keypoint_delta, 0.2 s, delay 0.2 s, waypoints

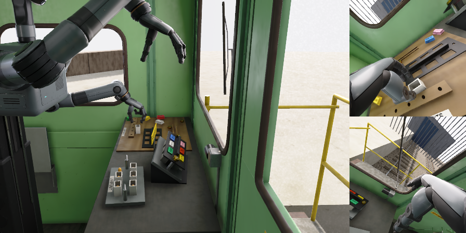R -38 120 947, 0 100 0, 100 0 -6, 96, tips 17 -13 122, 29 106 123, 6 107 125, -18 107 121. L -211 557 1615, 0 100 0, -99 0 -14, 37, tips 17 -20 124, 26 -73 125, 6 -73 125, -13 -40 67. Base. Camera 639, 0 31 95, 100 -1 0

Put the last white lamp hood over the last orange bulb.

R500500499 L506520494496500499504500501t500501500i500500500m500498500r500500499 B500500500
